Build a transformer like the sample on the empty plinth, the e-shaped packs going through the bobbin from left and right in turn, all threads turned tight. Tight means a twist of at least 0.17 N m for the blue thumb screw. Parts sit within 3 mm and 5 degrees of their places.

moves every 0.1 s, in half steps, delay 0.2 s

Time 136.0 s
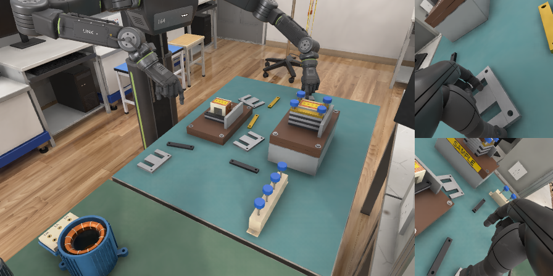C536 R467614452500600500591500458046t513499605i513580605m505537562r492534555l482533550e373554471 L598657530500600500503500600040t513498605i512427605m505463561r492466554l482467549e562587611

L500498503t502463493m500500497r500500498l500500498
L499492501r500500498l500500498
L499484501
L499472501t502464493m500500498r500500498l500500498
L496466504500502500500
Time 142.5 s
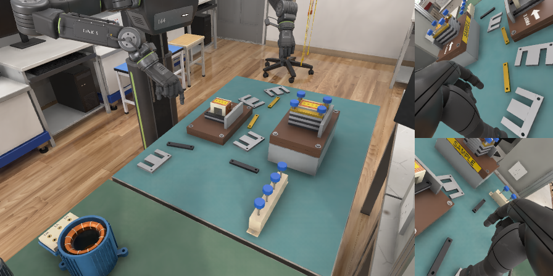C536 R467614452500600500591500458046t513499605i513580605m505537562r492534555l482533550e373554471 L573623550501600501504499600046t512501604i513421605m505463562r491466555l482467550e559563644

L499470504499460501500
hold
L499492501
L499496501500496500500
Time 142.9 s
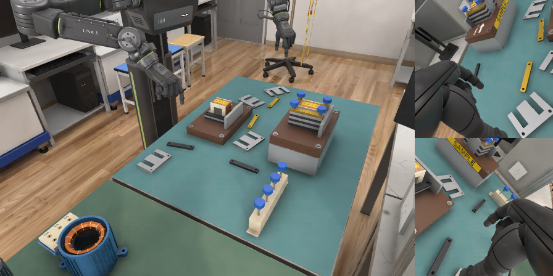C536 R467614452500600500591500458046t513499604i513580605m505537562r492534555l482533550e373554471 L572615551500600500469500595046t512501604i513421605m505463562r491466555l482467550e558560647

hold
hold
hold
B497498505
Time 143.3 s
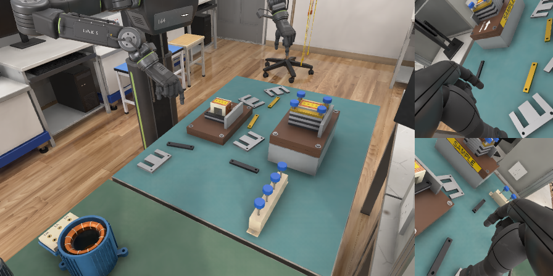C536 R467614452500600500591500458046t513499604i513580605m505537562r492534555l482533550e373554471 L572614551500600500464500593046t512501604i513421605m505463562r491466555l482467550e558560647

B488492518
B476484536
B466477552
B460473561
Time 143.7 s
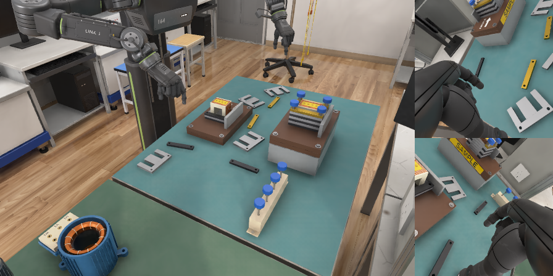C536 R469615453499600500592501461046t513499605i513580605m505537562r492534555l482533550e373554470 L571615556499600500461500592046t512501604i513421605m505463562r491466555l482467550e554560650

B460472562
B464475556
B473481543
B485490524
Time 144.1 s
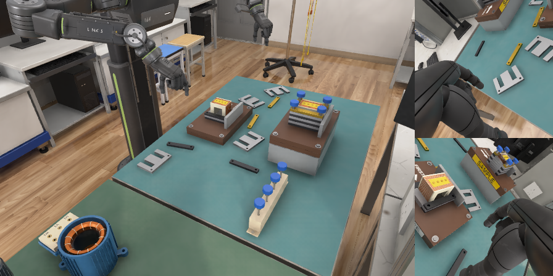C536 R469614464500600500597500477046t513499605i513580605m505537562r492534555l482533550e374554464 L553614582500600499446501584046t512501604i513421605m505463562r491466555l482467550e524560671

hold
hold
hold
hold
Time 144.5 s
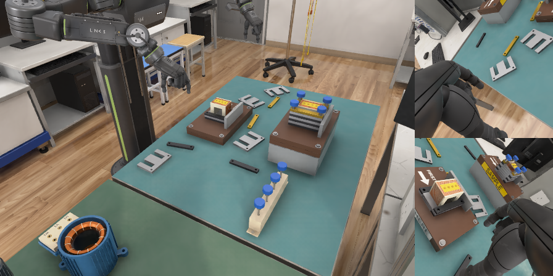C536 R471614467500600500599500483046t513499605i513580605m505537562r492534555l482533550e376554461 L547614590500600500441500581046t512501604i513421605m505463562r491466555l482467550e508560679

hold
hold
hold
hold
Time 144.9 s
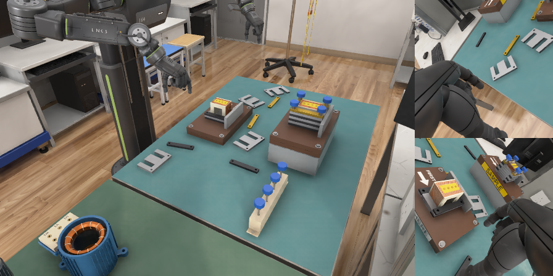C536 R471614467500600500599500483046t513499604i513580605m505537562r492534555l482533550e375554461 L547614590500600499441500581046t512501604i513421605m505463562r491466555l482467550e508560679

hold
hold
hold
L500504494500494500500
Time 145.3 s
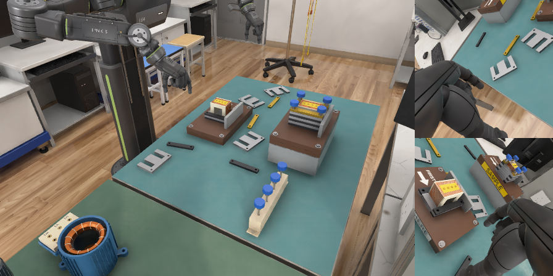C536 R471614467500600500599500483046t513499605i513580605m505537562r492534555l482533550e376554461 L547614590500600500441500581046t512501604i513421605m505463562r491466555l482467550e508560679

L507512484499486501500
L514524466497472503500
L523538449497456503500
L530552428496438504500
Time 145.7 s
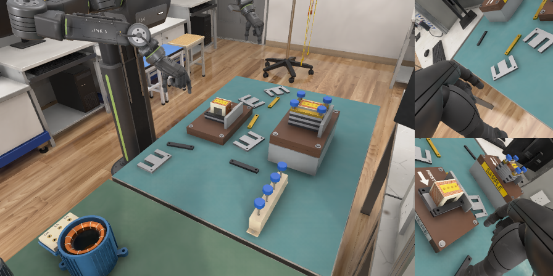C536 R471614467500600500599500483046t513499605i513580605m505537562r492534555l482533550e375554461 L548615589499600499438500578046t512501604i513421605m505463562r491466555l482467550e509561678

L537566413493424504500
L542574400491414503500
L545578394490408501500
L545578391489406500500
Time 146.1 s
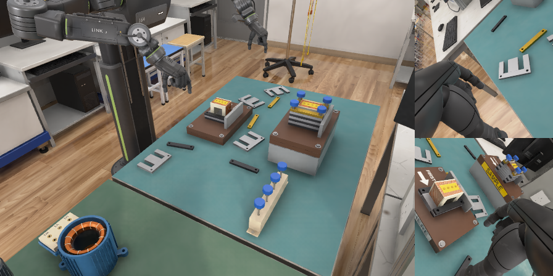C536 R471614467500600500599500483046t513499605i513580605m505537562r492534555l482533550e376554461 L553624577497600496416499554046t512501604i513421605m505463562r491466555l482467550e517569668

L543580393489406500500e531574335
L542578394490408499500e525546326
L539576400492414497500e521516325
L534566415493426496500e511504343
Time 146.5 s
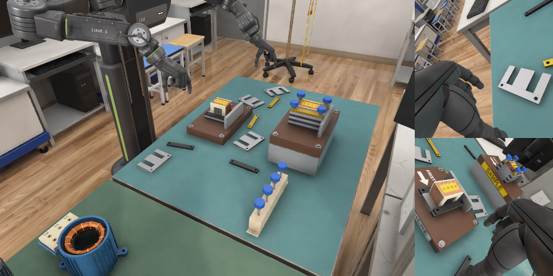C536 R471614467500600500599500483046t513499605i513580605m505537562r492534555l482533550e375554461 L560637560498599489400498507046t512501604i513421605m505463562r491466555l482467550e524583645

L527556434494442494500e501500370
L519544459496462493500e496500408
L510534479497478494500e495500441
L504522493
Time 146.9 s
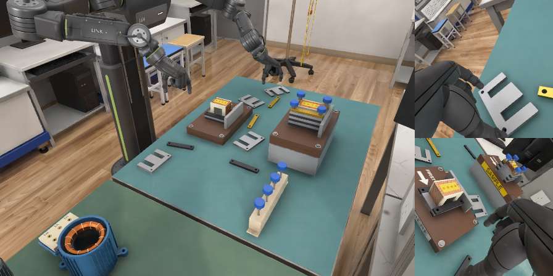C536 R471615466500600500599500483046t513499605i513580605m505537562r492534555l482533550e375554461 L566648547503599486405499469046t512501604i513421605m505463562r491466555l482467550e526585620

hold
hold
hold
hold
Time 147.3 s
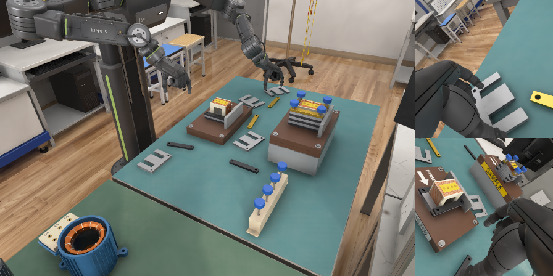C536 R471614467500600500599500483046t513499605i513580605m505537562r492534555l482533550e375554461 L567651545506599486407500462046t512501604i513421605m505463562r491466555l482467550e525585613

hold
hold
hold
L500500503
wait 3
L500504503
L501512504e501496493
L501520504e501496487
L503526503e500496483
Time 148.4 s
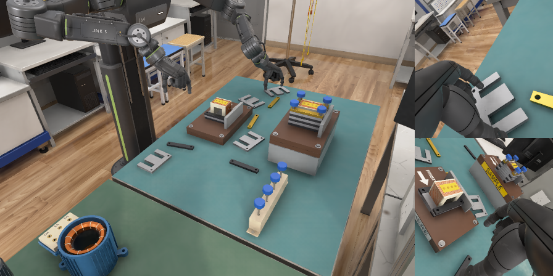C536 R471614467500600500599500483046t513499604i513580605m505537562r492534555l482533550e375554461 L567652545506599486407500462046t512501604i513421605m505463562r491466555l482467550e525585613

L500526503501500501500
L500522503
L499514501
hold
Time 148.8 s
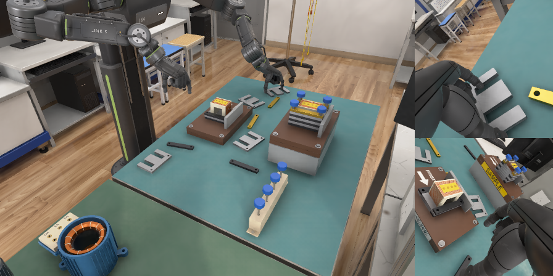C536 R471614467500600500599500483046t513499605i513580605m505537562r492534555l482533550e375554461 L567656545506599486407500462046t512501604i513421605m505463562r491466555l482467550e525585611

hold
hold
hold
Lt500495500i500506500
hold
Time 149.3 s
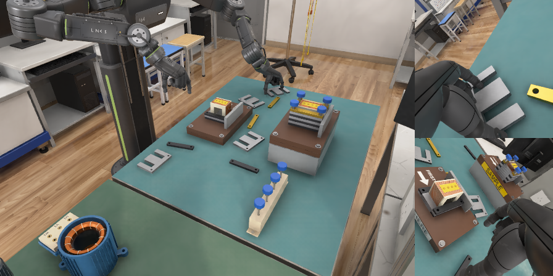C536 R471614467500600500599500483046t513499605i513580605m505537562r492534555l482533550e375554461 L567657545505599486407500462046t512501604i513421605m505463562r491466555l482467550e525585610

Lt501494500i500506500
Lt500499500i500506500
Lt501492501i501508501
Lt501478500i501522499m500500498r500500498l500500498
Lt502464496i503534494m500500497l501500498
Lt503461493i504537491r500500497
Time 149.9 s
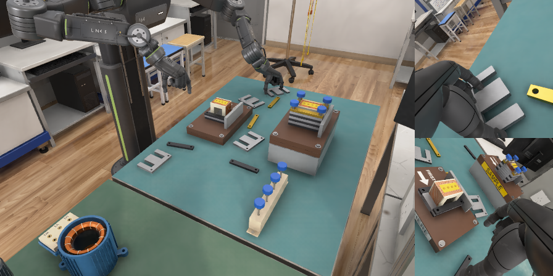C536 R471614467500600500599500483046t513499605i513580605m505537562r492534555l482533550e375554461 L567657545506599486407500462042t512499604i513426605m505463562r491466555l482467550e525585610

Li504536491m500500497l501499498
Lr500500498
L500500503m500500497r500500498l500500498
L500494503r500500498l500500498
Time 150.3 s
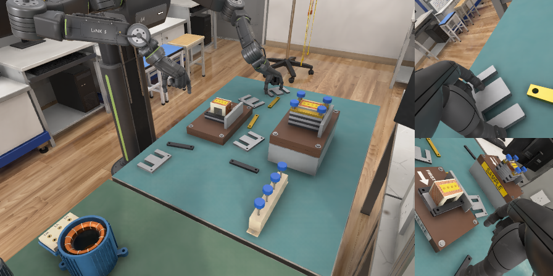C536 R471614467500600500599500483046t513499604i513580605m505537562r492534555l482533550e375554461 L567657545506599486407500462039t512497605i514427606m505463558r491466552l482467547e525585610

L500484503
L500474503t503462493m500500498r500499498l500499498e508482506
L496466501e511474506
L490466499499504499500e511472503
L479470490500510500500m500499498r500499498l500499499e510470499
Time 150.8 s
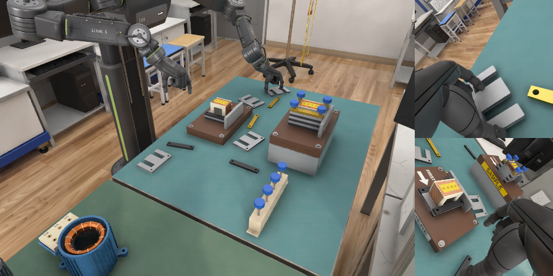C536 R471615466500600500599500483046t513499605i513580605m505537562r492534555l482533550e375554461 L567656545505599486407500462039t512497605i514427606m505463556r492466550l482466545e525585611

L465474479500518500500e510468493
L442476464500528500500e511460486
L421474449500538500500e510456479
L401470437500548500500e507460473
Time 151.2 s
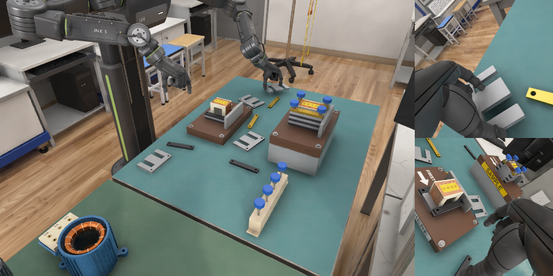C536 R471614467500600500599500483046t513499605i513580605m505537562r492534555l482533550e375554461 L565651543505599486406500466040t512497605i514427606m505462553r492465548l482465543e527580611

L389468430500554500500e503470472
L380466424499558501500e499478467
L379466423500558503500e496482462
L377464421500560503500e493482456
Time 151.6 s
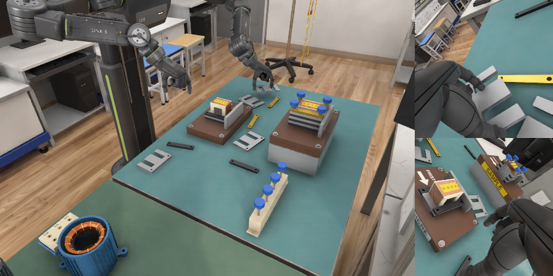C536 R471614467500600500599500483046t513499605i513580605m505537562r492534555l482533550e375554461 L551647534502599485401501489040t512497605i514427606m505462553r492465547l482465543e528574608

L377466421500560500500t504462493r500499499e490482450
L383466424500556500500
L392472430500552500500
L407482443499544501500
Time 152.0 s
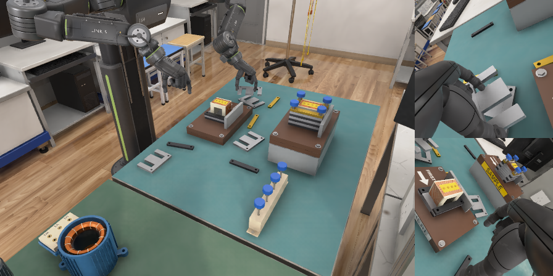C536 R471614466500600500599500483046t513499604i513580605m505537562r492534555l482533550e375554461 L532642521497599485402500521040t512497605i514427606m505462553r492465547l482465543e528571602

L428492456499534501500
L449504463499526501500
L463514463499518501500
L476520464
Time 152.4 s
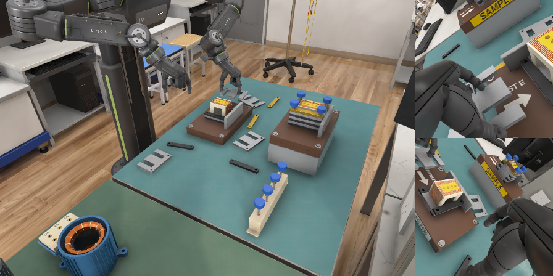C536 R471614466500600500599500483046t513499605i513580605m505537562r492534555l482533550e375554461 L516639511493599487411500545040t513497605i514427606m505462553r492464547l482465543e525570594

L485520467499506499500
L493514476
hold
hold
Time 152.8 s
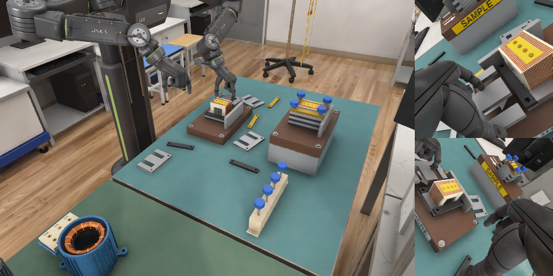C536 R471614466500600500599500483046t513499605i513580605m505537562r492534555l482533550e375554461 L511642505491599487415499552040t513497605i514427606m505462553r492464547l482465543e522573590

L499498501
Lt504462493
hold
hold
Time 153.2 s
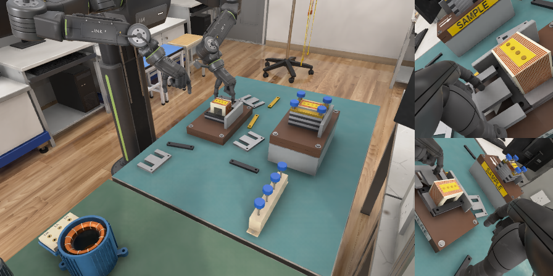C536 R471614466500600500599500483046t513499605i513580605m505537562r492534555l482533550e375554461 L511644503492599487415500553040t513497605i514427606m505462553r492464547l482465543e521574588

L504498499
L509500492500498500500
L509500489
L504500484
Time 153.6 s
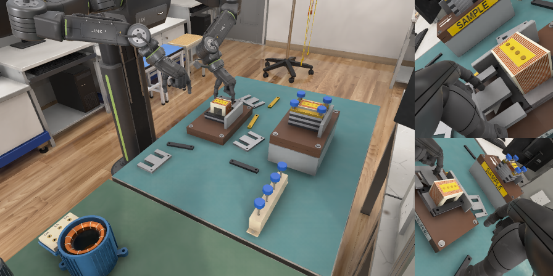C536 R471614466500600500599500483046t513499605i513580605m505537562r492534555l482533550e375554461 L511644503492599487415500553040t514497605i514427606m505462553r492464547l482465543e521574588

L497498486
L493498484
L489498483
L487500482
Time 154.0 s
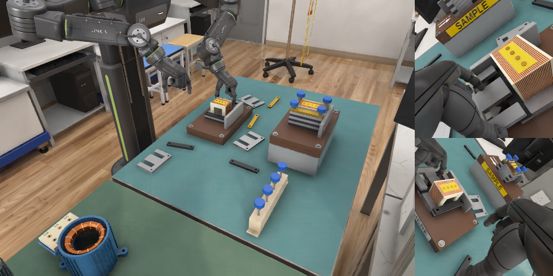C536 R471615466500600500599500483046t513499605i513580605m505537562r492534555l482533550e375554461 L512644500492599488415500552040t514497605i514427606m505462553r492464547l482465543e520574586

L486502480
L486502480
L487502482
L489500486
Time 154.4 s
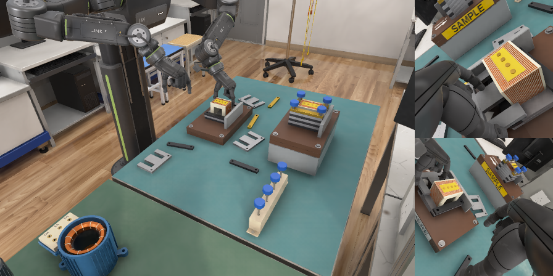C536 R471614466500600500599500483046t513499605i513580605m505537562r492534555l482533550e375554461 L510645497492599488415500552040t514497605i514427606m505462553r492464547l482465543e518575583

L493500493
hold
hold
hold
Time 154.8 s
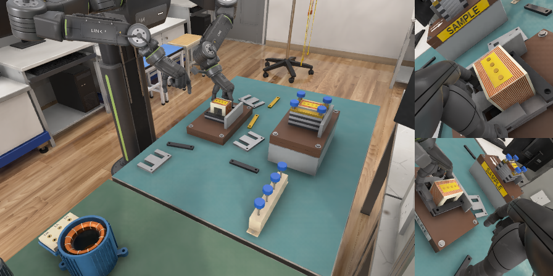C536 R471614466500600500599500483046t513499604i513580605m505537562r492534555l482533550e375554461 L509645495492599488414500552040t514497605i514427606m505462553r492464547l482465543e516576581

L499498501t502470496i502528495
Lt500490500i500510500
Lt500501500i500499500
Lt500501500i500499500
Lt500501500i500499500
Lt500501500i500498500
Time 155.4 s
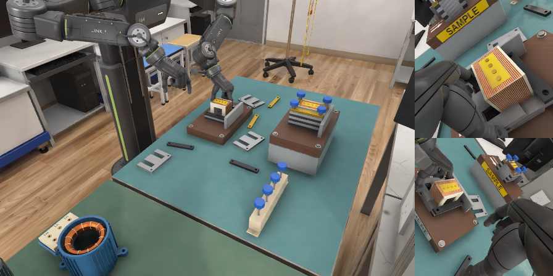C536 R471614466500600500599500483046t513499605i513580605m505537562r492534555l482533550e375554461 L508645494492599487414500552043t513499605i513426606m505462553r492464547l482465543e516576580

Lt500502500i500497500
hold
L500498503t500501500i500497500m500501503r500501503l500500501
L501492504497500503500t500499500m500500505l500502504
L503484506494502503500t499499500m500500505r500502506l500501503
L504478507m500500505r500500504l501502503
L507476513m500501504r500500502l501501503
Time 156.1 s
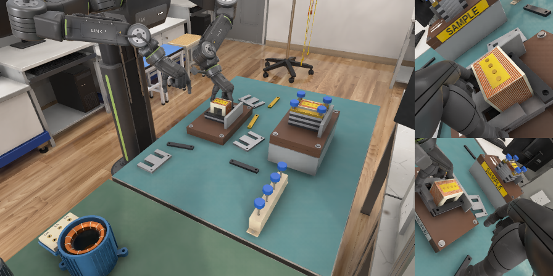C536 R471614466500600500599500483046t513499605i513580605m505537562r492534555l482533550e375554461 L508645494492599487414500552047t514502604i513421606m505463556r492465549l481466545e516576580

L520482523m500501503r500500502l501501503
L531490534m500500502e522484528
L538498541i499500500r500500502
L538504541
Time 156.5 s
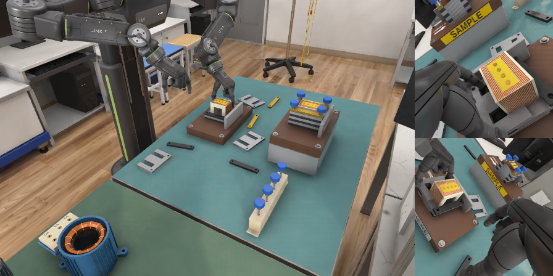C536 R471614467500600500599500483046t513499605i513580605m505537562r492534555l482533550e375554461 L510642495491598485415500553046t513501604i513420606m505464561r492466553l482468549e518575583

L531516534r500500501
L518528524
L507528513
L499522501
